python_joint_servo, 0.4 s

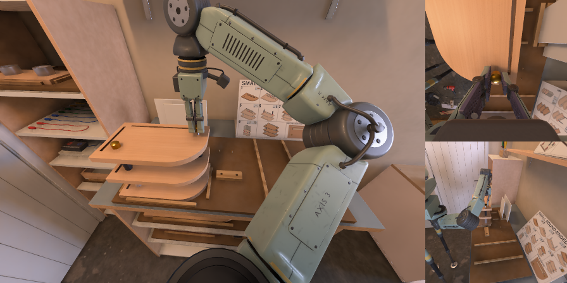R joints 46 114 -54 103 125 -115 -17, 590 84 260, 0 1 -100, 100 0 0, 20. Torso joints 600. Base. Head 5 40. Camera 241 8 489, 76 7 -64, 9 -100 0
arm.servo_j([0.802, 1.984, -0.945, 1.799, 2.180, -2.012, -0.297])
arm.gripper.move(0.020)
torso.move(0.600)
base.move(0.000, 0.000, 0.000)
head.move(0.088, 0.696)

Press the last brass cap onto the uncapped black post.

arm.servo_j([0.799, 1.980, -0.954, 1.812, 2.173, -2.007, -0.290])
arm.gripper.move(0.000)
